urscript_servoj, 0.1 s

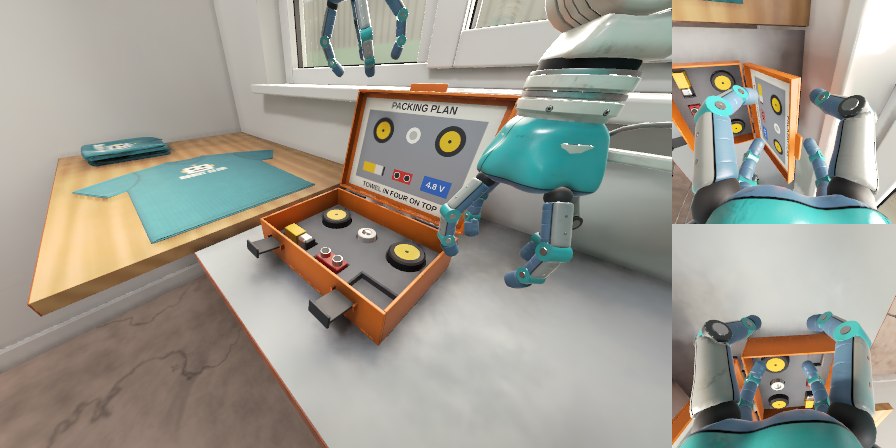R joints 80 43 -78 112 87 -81 -15, 381 -103 107, -5 4 -100, -17 98 5, 68, tips 0 -41 123, 41 0 123, 0 40 123, -41 0 123. L joints 90 30 -54 68 -104 88 65, 608 67 284, 30 -20 -93, 94 22 26, 75, tips 0 44 123, 44 0 123, 0 -44 123, -44 0 123. Torso joints 388. Base. Head 12 33. Camera 165 19 259, 82 18 -55, 21 -98 0
servoj([1.4023, 0.7473, -1.3569, 1.9599, 1.5121, -1.4138, -0.2556]) # right
rq_move(118) # right
set_thumb([0.000, -0.041, 0.123]) # right
set_index([0.041, 0.000, 0.123]) # right
set_middle([0.000, 0.040, 0.123]) # right
set_ring([-0.041, 0.000, 0.123]) # right
servoj([1.5663, 0.5272, -0.9342, 1.1917, -1.8146, 1.5398, 1.1312]) # left
rq_move(103) # left
set_thumb([0.000, 0.044, 0.123]) # left
set_index([0.044, 0.000, 0.123]) # left
set_middle([0.000, -0.044, 0.123]) # left
set_ring([-0.044, 0.000, 0.123]) # left
set_torso([0.388])
set_base([0.000, 0.000, 0.0000])
set_head([0.2161, 0.5755])

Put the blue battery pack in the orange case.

servoj([1.3639, 0.8714, -1.3406, 1.9473, 1.5446, -1.4082, -0.3938]) # right
rq_move(117) # right
set_middle([0.000, 0.041, 0.123]) # right
servoj([1.6083, 0.4163, -0.9545, 0.9620, -1.8305, 1.4764, 1.0252]) # left
rq_move(102) # left
set_thumb([0.000, 0.045, 0.123]) # left
set_index([0.045, 0.000, 0.123]) # left
set_middle([0.000, -0.045, 0.123]) # left
set_base([0.000, 0.000, 0.0005])
